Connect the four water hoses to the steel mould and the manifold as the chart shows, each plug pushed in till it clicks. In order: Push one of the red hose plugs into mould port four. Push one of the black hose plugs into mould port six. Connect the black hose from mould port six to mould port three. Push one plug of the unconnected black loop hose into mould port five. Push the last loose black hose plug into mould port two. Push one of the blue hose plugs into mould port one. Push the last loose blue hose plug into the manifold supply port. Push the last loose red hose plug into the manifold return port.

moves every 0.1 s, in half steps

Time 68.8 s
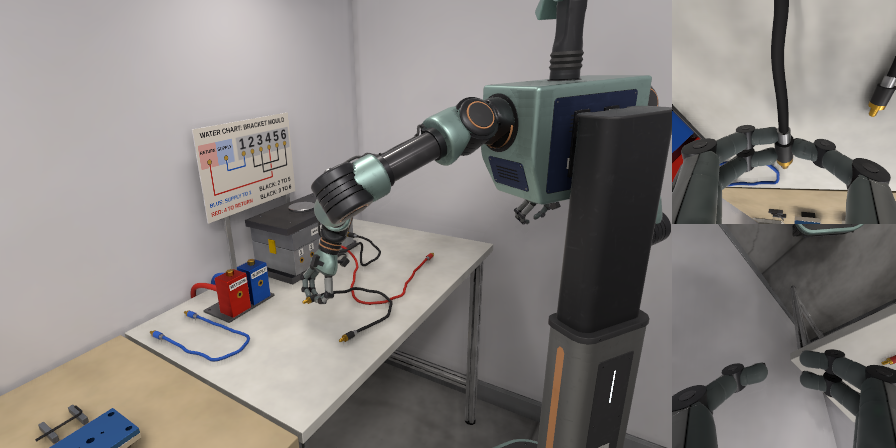C521 R659646612490593536407503464030t500476629i512523630m488523631e697625526 L478662523466593489556511418012t500516629i512487631m488486631e503569460

hold
hold
hold
hold
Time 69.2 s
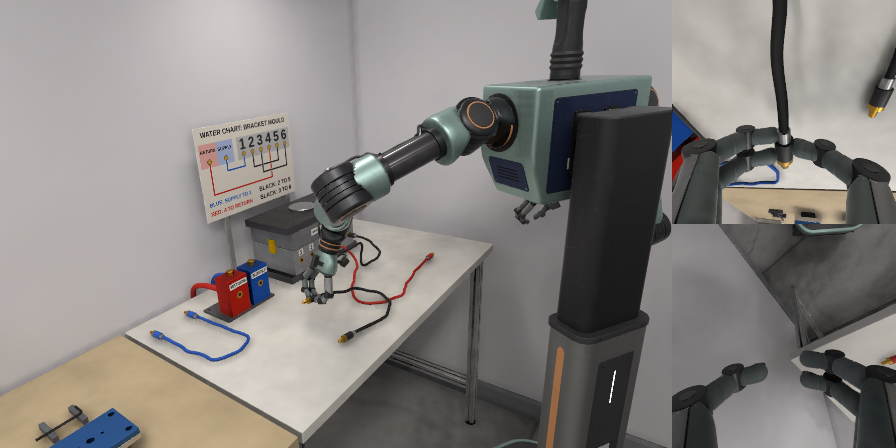C521 R659646612490593536407503464030t500476629i512523630m488523631e697625526 L478662523466593489556511418012t500516629i512487631m488486631e503569460

hold
hold
hold
hold
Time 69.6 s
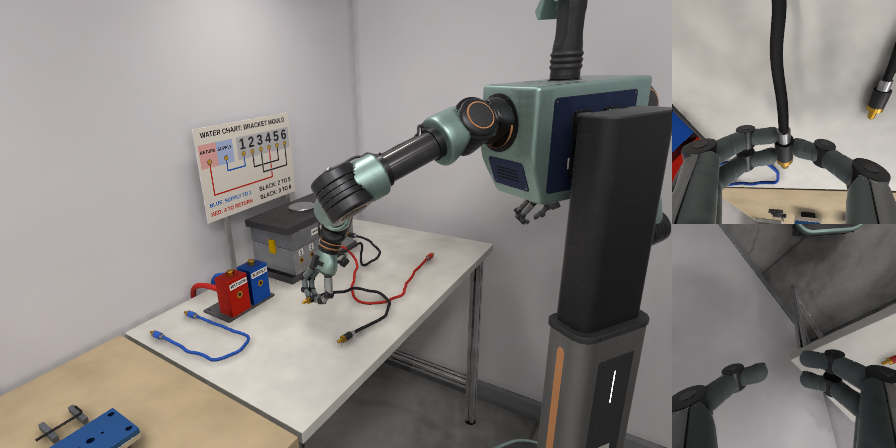C521 R659646612490593536407503464030t500476629i512523630m488523631e697625526 L478662523466593489556511418012t500516629i512487631m488486631e503569460

hold
hold
hold
hold
